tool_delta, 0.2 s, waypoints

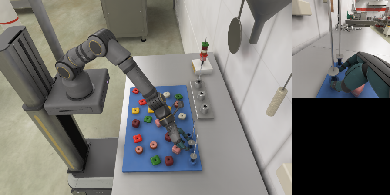R 118 735 449, 68 73 -10, -15 1 -99, 17, tips 13 19 105, 13 60 105, 6 36 62. Base. Camera 794, -5 71 70, 100 7 0

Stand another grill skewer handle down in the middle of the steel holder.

R506500508500500499501t500499500i500500500m500500500 B500501500
